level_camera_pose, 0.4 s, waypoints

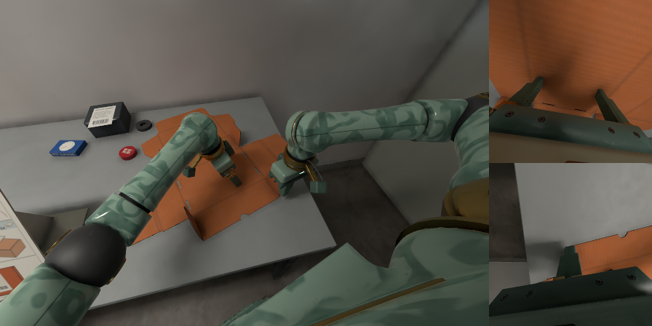R 110 458 275, -9 99 -6, -85 -11 -52, 0. L -49 485 366, 27 95 16, -52 0 85, 100. Base. Camera 502, 0 77 63, 100 0 0
R527614319491599494415489448000 L488621341527595516448500585100 B500500500

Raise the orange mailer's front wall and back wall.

R524605326497599484414489449000 L488625342527595516448501585100
